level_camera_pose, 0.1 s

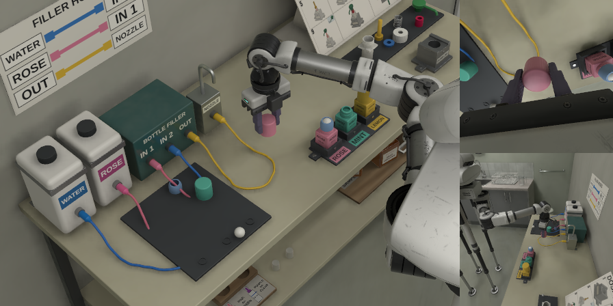R 5 1298 1359, 0 100 0, 83 0 56, 41. Base. Camera 1426, -5 72 70, 100 7 0
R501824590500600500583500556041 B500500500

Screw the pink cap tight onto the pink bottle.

R514821592500600499580500560031
